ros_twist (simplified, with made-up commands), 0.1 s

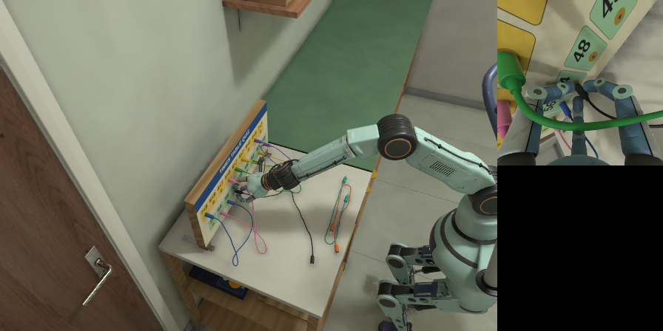R 734 202 93, 74 1 -67, -67 -1 -74, 19, tips 0 -18 146, 16 5 143, -16 5 144. Base. Camera 259 963 1198, 33 -59 -73, -90 -43 -6

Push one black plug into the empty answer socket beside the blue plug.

twist: {linear: {x: 0.000, y: 0.000, z: 0.000}, angular: {x: 0.00, y: 0.00, z: 0.00}}
gripper: {position: 0.028}
thumb: {thumb_x: 0.000, thumb_y: 0.000, thumb_z: 0.000}
index: {index_x: 0.000, index_y: 0.000, index_z: 0.000}
middle: {middle_x: 0.000, middle_y: 0.000, middle_z: 0.000}
cmd_vel: {linear: {x: 0.000, y: 0.000}, angular: {z: 0.00}}
